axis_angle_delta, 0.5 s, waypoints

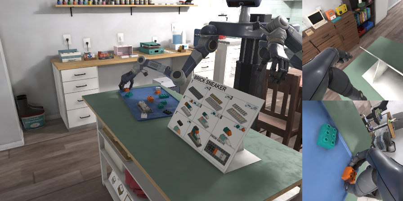R 484 -601 23, -4 -34 -94, 99 -11 0, 39, tips 15 20 124, 24 74 125, 6 74 125, -10 41 66, -21 40 59. L 441 368 316, 33 -17 -93, -56 -83 -5, 96, tips 15 12 123, 21 -106 124, 4 -106 125, -13 -107 122, -28 -104 102. Base. Camera 1365 814 569, -58 -73 -36, -78 62 -1

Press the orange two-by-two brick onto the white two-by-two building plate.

right position: 0.0 0.0 0.0; gripper: 1.2; thumb: 0.3 3.2 -0.9; index: -0.2 -1.6 -0.3; middle: -0.1 -1.6 -0.4; ring: 0.0 0.0 -0.3; little: 0.0 0.0 -0.2
left position: 0.0 0.0 0.0; rotation: -0.98 0.19 -0.03 0.1
base: 0.0 0.0 0.0
